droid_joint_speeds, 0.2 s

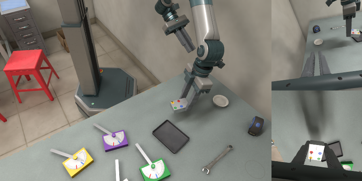R joints 96 14 123 74 60 56 90, 515 -683 97, -17 -10 -98, 27 -96 5, 50. L joints 81 -16 -109 85 20 -49 82, 565 -401 170, 53 -66 -53, -80 -60 -4, 14. Torso joints 775. Camera 334 -1219 769, -4 67 -74, 100 4 -2

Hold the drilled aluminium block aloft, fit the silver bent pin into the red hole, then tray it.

[-0.06, 0.24, 0.01, -0.18, -0.12, -0.10, -0.69, 0.69, 0.00, 0.00, 0.00, 0.00, 0.00, 0.00, 0.00, 0.89, 0.000]
